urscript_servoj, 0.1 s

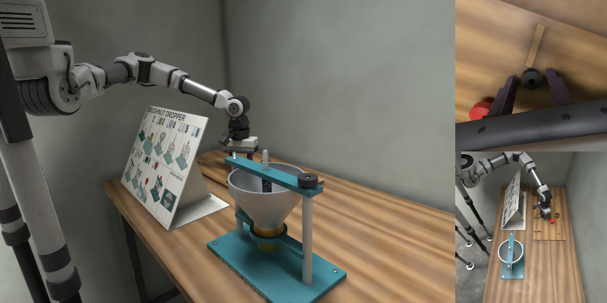R joints -26 98 113 102 86 66 92, 701 -180 30, -1 -1 -100, -25 97 0, 46. Torso joints 660. Base. Camera -11 -739 399, 72 62 -31, 63 -77 -8
servoj([-0.4542, 1.7090, 1.9677, 1.7788, 1.4955, 1.1530, 1.6090])
rq_move(148)
set_torso([0.660])
set_base([0.000, 0.000, 0.0000])

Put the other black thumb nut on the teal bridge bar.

rq_move(240)
